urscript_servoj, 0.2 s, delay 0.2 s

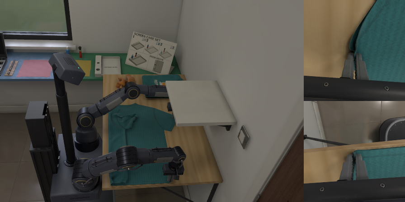R joints 7 39 14 80 -30 70 -71, 534 -225 814, -5 0 -100, -100 3 5, 5. L joints 2 60 -6 36 -14 81 85, 670 286 815, 3 -1 -100, -100 2 -3, 3. Torso joints 370. Base. Camera 171 -1103 2172, 17 74 -64, 98 -15 9
servoj([0.1167, 0.6759, 0.2408, 1.3975, -0.5260, 1.2178, -1.2363]) # right
rq_move(243) # right
servoj([0.0323, 1.0396, -0.1105, 0.6317, -0.2479, 1.4118, 1.4916]) # left
rq_move(248) # left
set_torso([0.370])
set_base([0.000, 0.000, 0.0000])

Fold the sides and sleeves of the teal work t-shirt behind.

servoj([0.1186, 0.6677, 0.2402, 1.4168, -0.5274, 1.2072, -1.2327]) # right
rq_move(255) # right
servoj([0.0314, 1.0278, -0.1118, 0.6596, -0.2485, 1.3986, 1.4948]) # left
rq_move(242) # left
